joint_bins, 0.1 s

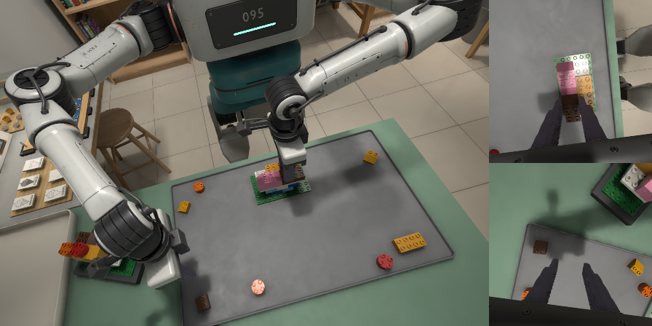R joints 104 39 -115 73 -74 78 111, 560 -289 881, -1 0 -100, -99 -16 1, 47. L joints 101 13 -103 100 99 -78 -4, 397 -4 881, 0 -1 -100, -100 -1 0, 30. Torso joints 321. Base. Camera 718 -96 1470, -54 -1 -84, 21 97 -15

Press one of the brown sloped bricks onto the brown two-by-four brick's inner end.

128 128 128 127 128 128 128 94 127 128 127 128 127 129 128 0 128 128 128 128
